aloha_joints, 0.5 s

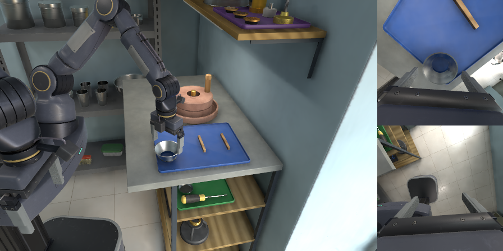R joints 84 -26 57 121 4 64 -30, 291 -309 231, 0 0 -100, 0 -100 0, 110. L joints -8 45 10 95 -34 52 94, 488 99 74, 0 0 -100, 82 -57 0, 110. Torso joints 543. Camera 585 -634 653, -2 83 -56, 100 5 3
[-0.140, 0.778, 0.167, 1.655, -0.596, 0.905, 1.647, 1.00, 1.475, -0.451, 0.995, 2.103, 0.074, 1.122, -0.521, 1.00, 0.543]

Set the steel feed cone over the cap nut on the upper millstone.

[-0.136, 0.777, 0.166, 1.657, -0.596, 0.903, 1.644, 1.00, 1.475, -0.450, 0.996, 2.103, 0.074, 1.122, -0.521, 1.00, 0.543]
